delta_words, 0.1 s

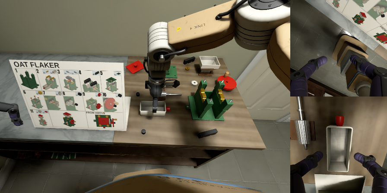R 42 494 333, 0 100 1, -4 1 -100, 62, tips 0 -40 146, 0 39 146. L -362 321 136, 0 100 0, 82 0 57, 45, tips 0 31 146, 0 -31 146. Base. Camera 576, 0 80 60, 100 0 0

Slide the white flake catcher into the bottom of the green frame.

R right 15 up 7 near 1 tipleft 2 close 23t500512500i500488500 L right 0 open 1t500501500i500500500 B500500500
